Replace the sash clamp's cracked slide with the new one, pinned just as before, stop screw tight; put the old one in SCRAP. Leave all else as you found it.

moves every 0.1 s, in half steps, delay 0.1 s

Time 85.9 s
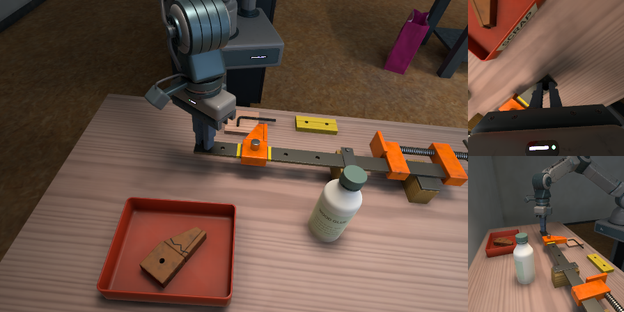C548 R493605351501600500437501578011e456518427

R500502500502622500500
R500504500502624498500
R500504500502626500500
R500504500502624500500
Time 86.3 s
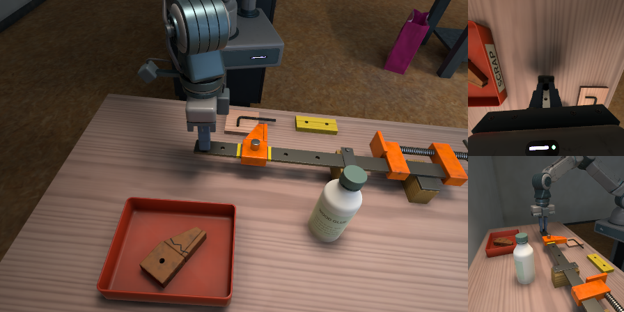C548 R493605350501600500521500598011e463514427

R500504500502624500500e532484503
R500504502502624500500
R500504502502624498500
R500504502502624498500
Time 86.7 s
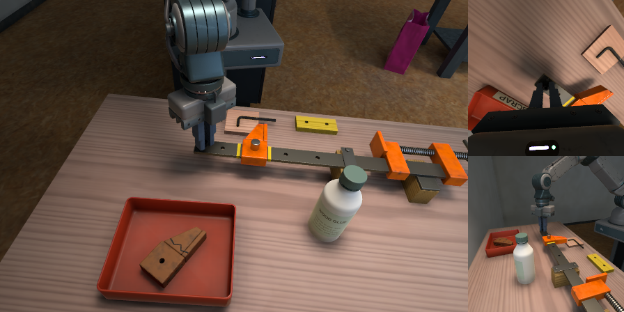C548 R492605350500600500584500555011e469511428

R500504502502624500500
R500504502502624500500e532488501
R499504504502624500500
R501504504502624500500
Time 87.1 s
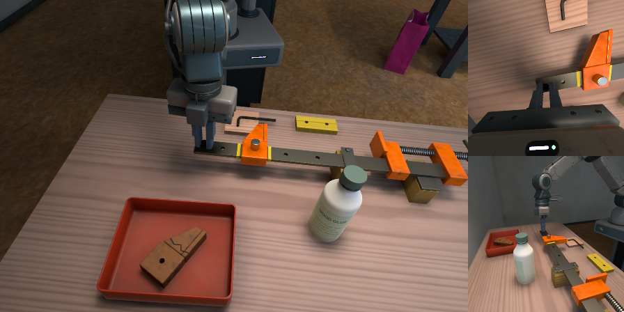C548 R492605350500600500591500459012e478507428

R501504504502624500500
R501504504502624498500
R501504504502626498500e530498501
R501504504502626500500
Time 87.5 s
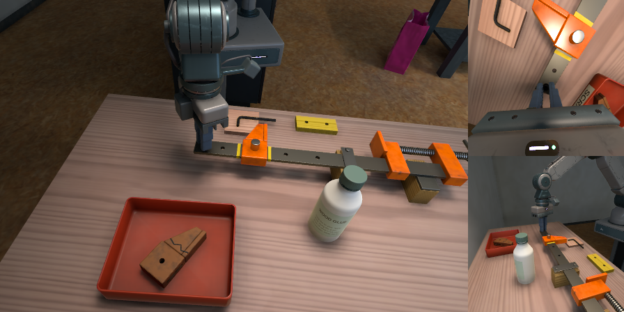C548 R492605350500600500535500406012e484506429

R504504503502624500500
R504502503502624498500
R504502503500624498500
R504502503502624500500e531500499
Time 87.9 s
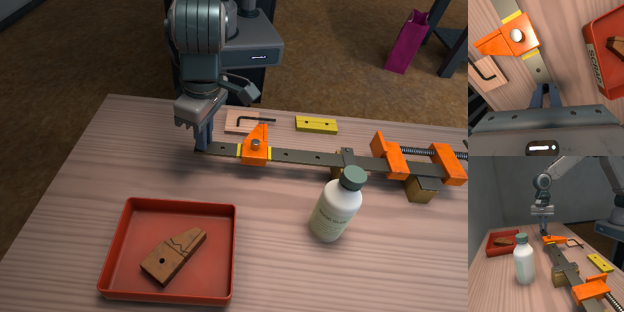C548 R492605351501600500449500414012e491506429

R504502503502616500510
R504502501500574498508
R502502500500528500500
hold
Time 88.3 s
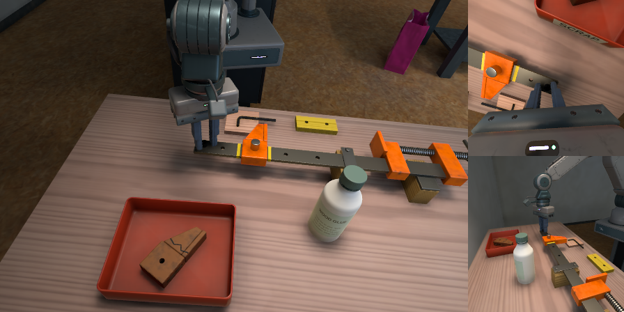C548 R493605351501600500407501464019e497506429

R500500500500492500500
R500500500500450500500
R498500502500404500500
R498500502500380500500
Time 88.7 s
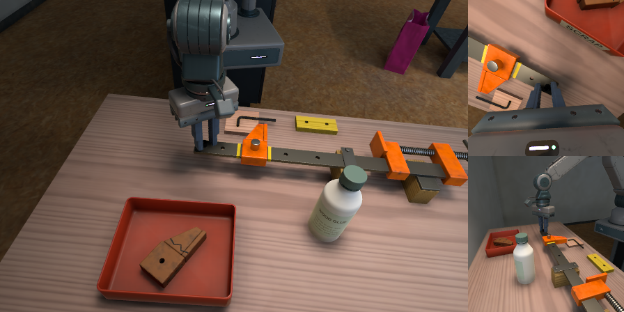C548 R493605351500600500417501444019e496506429

R498500500500376500500
R500500500500376500500
R500500500500376500500e460502500
R500500500498376500500
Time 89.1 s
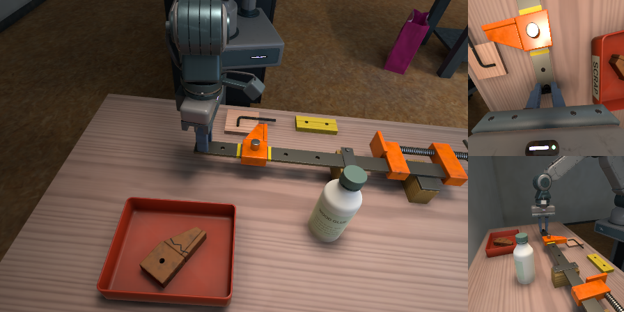C548 R493605351500600501492501400019e490506429

R498500500498376500500
R498500500500376500500
R500500500500376500500
R500500500500376500500
